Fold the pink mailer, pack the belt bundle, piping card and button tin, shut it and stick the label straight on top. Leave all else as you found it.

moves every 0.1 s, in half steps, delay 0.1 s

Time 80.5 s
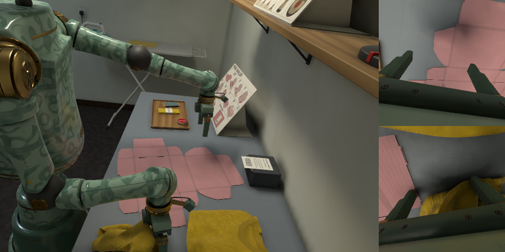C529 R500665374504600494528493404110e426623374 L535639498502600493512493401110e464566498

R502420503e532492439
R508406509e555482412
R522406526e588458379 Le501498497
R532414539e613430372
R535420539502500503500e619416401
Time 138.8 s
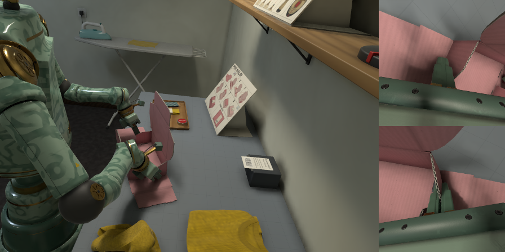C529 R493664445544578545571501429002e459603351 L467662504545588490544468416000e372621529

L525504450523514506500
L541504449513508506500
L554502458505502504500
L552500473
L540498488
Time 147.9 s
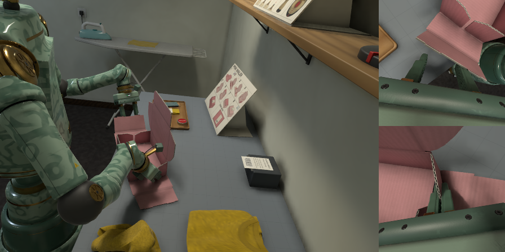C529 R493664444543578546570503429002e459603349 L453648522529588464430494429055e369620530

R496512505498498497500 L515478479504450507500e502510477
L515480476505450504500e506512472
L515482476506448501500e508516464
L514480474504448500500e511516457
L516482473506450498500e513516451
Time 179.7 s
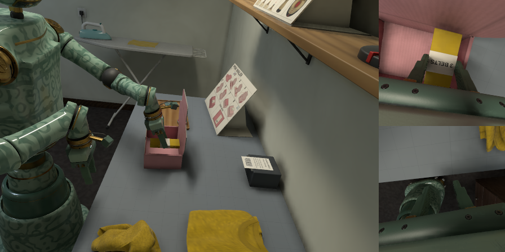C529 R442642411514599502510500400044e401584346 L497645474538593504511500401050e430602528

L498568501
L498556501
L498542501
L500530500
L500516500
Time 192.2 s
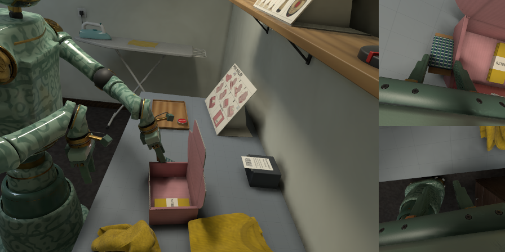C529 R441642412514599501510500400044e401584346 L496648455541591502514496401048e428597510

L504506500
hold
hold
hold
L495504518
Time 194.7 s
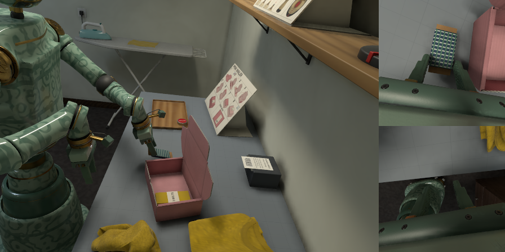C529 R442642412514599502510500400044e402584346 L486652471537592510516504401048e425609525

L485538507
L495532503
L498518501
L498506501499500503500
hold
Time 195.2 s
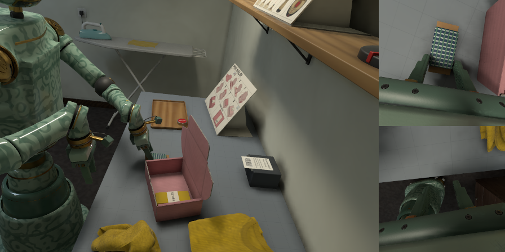C529 R442642412514599502510500400044e402584346 L483660472537592511516505401048e423612527

hold
L500500500
hold
L500502500
L500506500
L498510501
L498510501
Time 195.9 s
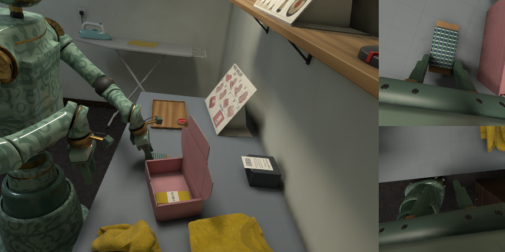C529 R442642412514599502510500400044e402584346 L483660472536593511516505401048e423612527

L500510500
L500508500
L500508500
L500500500
hold
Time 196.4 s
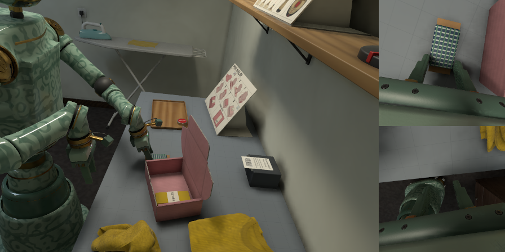C529 R442642412514599502510500400044e402584346 L483662472536593510516505401048e422612526

hold
hold
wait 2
R522498498501498497490 L497500499500500500521
R547498496
R573496491502496496500
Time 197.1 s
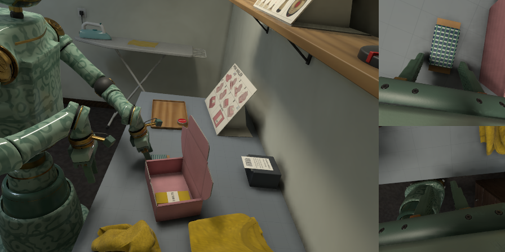C529 R445642411515599502511500401034e402584346 L483662472536593511516505401069e422612526

R591496489501494494500 L503498501
R601496487502492492500 L512500504499500498500
R603496486501492490500 L522502505496502498500
R601494482501492490500 L527502509494504499500
R601494480502492489500 L528502506492504498500
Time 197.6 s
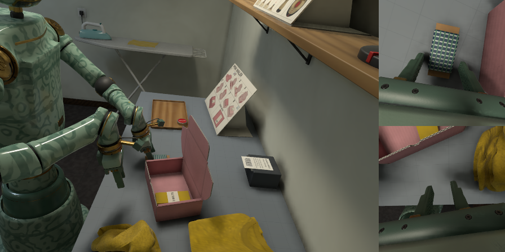C529 R469641408520598504517501401034e409589351 L486663473537593509515503401069e423611527

R602494477502492489500 L520506506
R599496476502492489500 L512510504
R591498479501492490500 L506508501
R581500481501492490500
R573504481501492490500
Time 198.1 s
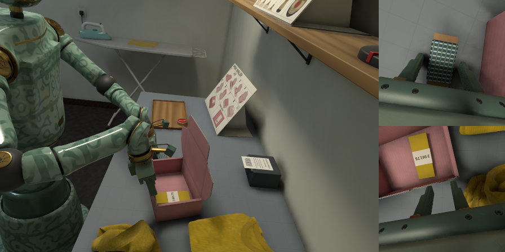C529 R494641402527596508524501403034e417593358 L490665474537593506514500401069e424610527

R568506484501494490500
R559508488502496492500 L498500501
R547508491500496493500
R526504495
hold
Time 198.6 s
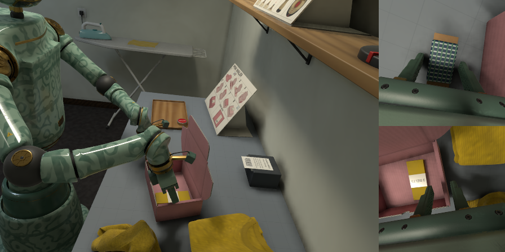C529 R510643398532594511529501404034e424595366 L490665474537593506514500401069e424610527

hold
hold
R503516501 L500498500500500500460
R507532503 L500498500500500500460
R507544503 L498500501500500500460
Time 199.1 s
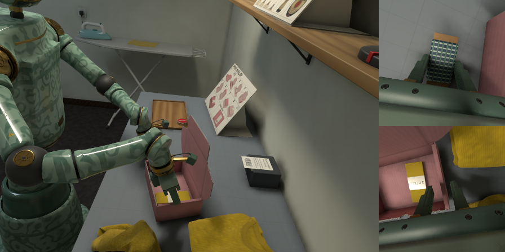C529 R510645398532594510529500404034e425596367 L490664474537593505514500401049e424610527

R506546501 L498500501499500498490
R504540502 L498500501500500500490
R504532502 L497496499500500500490
R503520501 L496480500
L494460502
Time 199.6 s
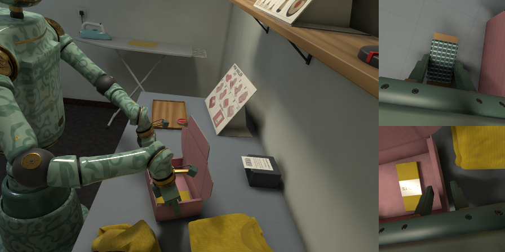C529 R512656399532594510529501404034e425600370 L490664474538593505514500401049e424610527

L489444502
R497498499 L487440506
L488442522e506496527
L488448541e504498543
L486456564500502500500
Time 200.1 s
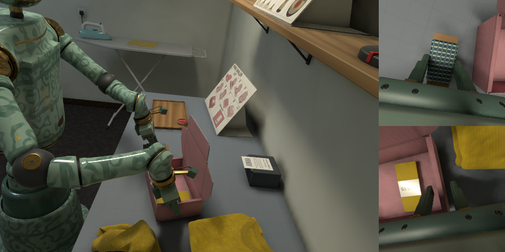C529 R512656399533594510529500404034e425601371 L487650477538592505514500401049e425610532

L485462579
L484466586501502502500
L484468586
L486468585501502502500
L487468582
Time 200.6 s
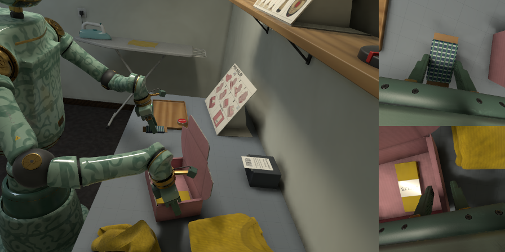C529 R512656399533594510529500404034e425601370 L484640497538592504511499401049e422612549

L488474570
L490482551
L496490527
L498496508
hold
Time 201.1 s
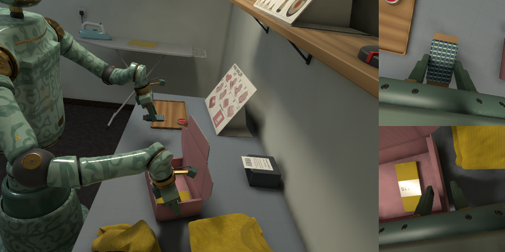C529 R512656399533594510529500404034e425601370 L482635511538592504511500401049e419611562

hold
R500498500500500500466
hold
L500500500500502500500
hold
hold
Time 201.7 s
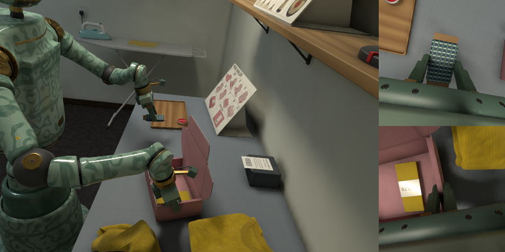C529 R512656399533594510529500404009e425601371 L482635511538593504511500401049e419610562

hold
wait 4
R496500512
R487498532500502500500
R482498552500506500500
R478498565500506500500
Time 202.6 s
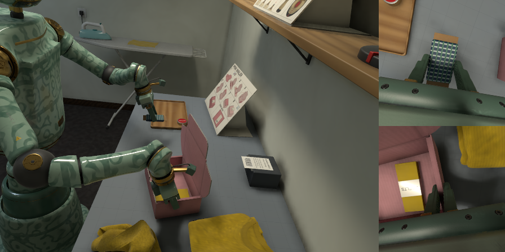C529 R511656403533594510528500404009e425601371 L482636511538593504510500401049e419611562

R475498568500506500500
R474500570500506500500
R474500570500506500500
R475498571500506500500
R476498570500506500500
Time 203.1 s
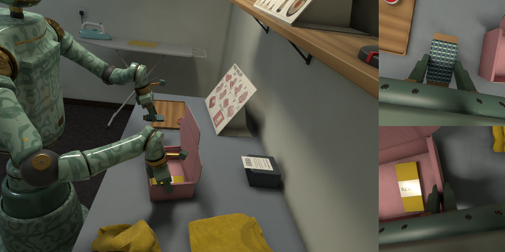C529 R504656421533594507522500402009e426605375 L482636511538593504510500401049e419611562

R476498570502506499500
R476500570500506500500
R475500571500504500500
R475498571500504500500
R474498570500506500500
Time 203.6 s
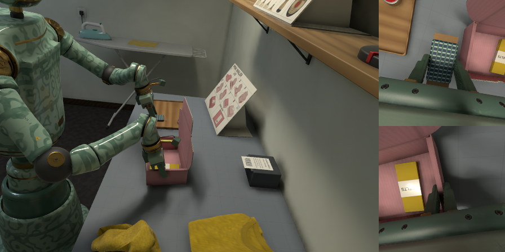C529 R498656440533594506516500401009e429608384 L482636511538593504510500401049e419610562

R475498568500506500500
R476500570500506500500
R478498565502506499500
R481498555500504500500
R486498538500502500500
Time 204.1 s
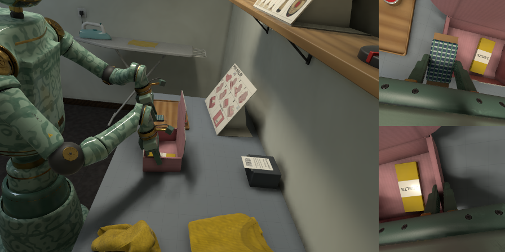C529 R492656457534594504510500401009e432612395 L482636511538593504510500401049e419610562

R493498519
hold
hold
R499500498500500500535
hold
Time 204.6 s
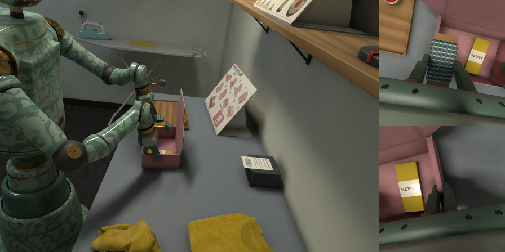C529 R491656461534594504509500400014e433612399 L482636511538593504510500401049e419611562

hold
hold
R498496501
R496478500
R492456498
R487438487
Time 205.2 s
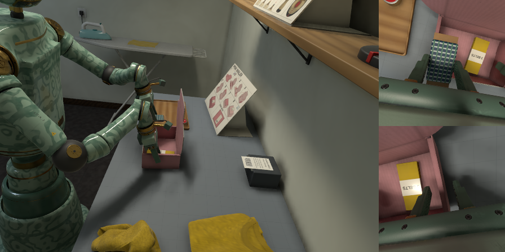C529 R491653461534594503509500400044e433612399 L482636511538593504510500401049e419611562

R480430473
R472434449
R463450429 L497498499
R458468417
R457482416 L501500497
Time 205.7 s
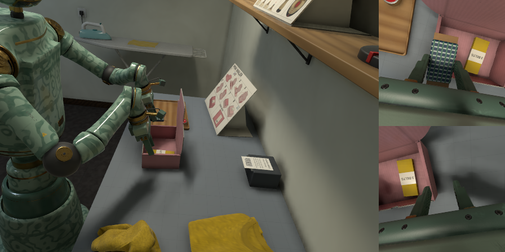C529 R484638449534594504510501400044e433607388 L482635511538593504510500401049e419611562

R464492426 L506504487
R469498437 L510510472
R467498431 L515516457
R463498424 L520520449499498498500
R468498435 L517516456
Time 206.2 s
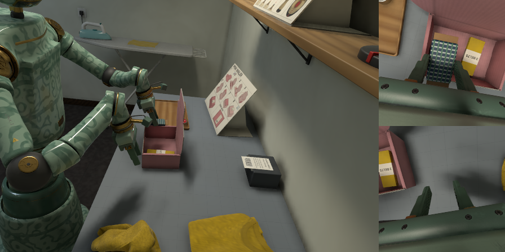C529 R475636430534594504509500400044e422603369 L485638504537593504510500401049e421611557

R475498454e461486458 L512512466
R486500475e477496479 L506506484
L501502494500500500500
hold
hold
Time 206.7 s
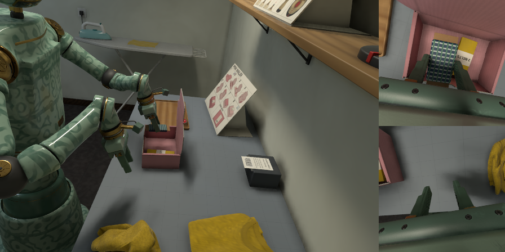C529 R470636422534594504510500400044e414599360 L487641498538593504511500401049e423611551

hold
hold
L504520500
L509546499500502500500
L506568498
L502578499
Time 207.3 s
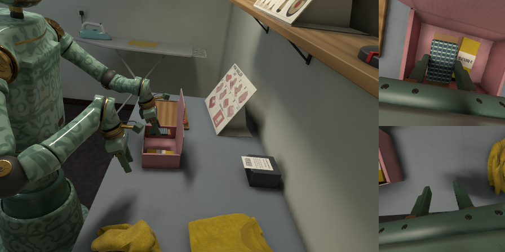C529 R470636422534594503509500400044e414599360 L488647498537593504511500401049e422612550

L499572498
L498556497
L502538492
L506522487
L505510482
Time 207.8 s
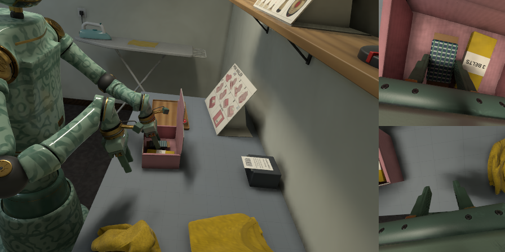C529 R470636422534594503509500400044e414599360 L489662497538593504510500401049e419616549

L507502481
R498498501500498500500 L509500480
L509500480
L507500481e511490483
L506500484
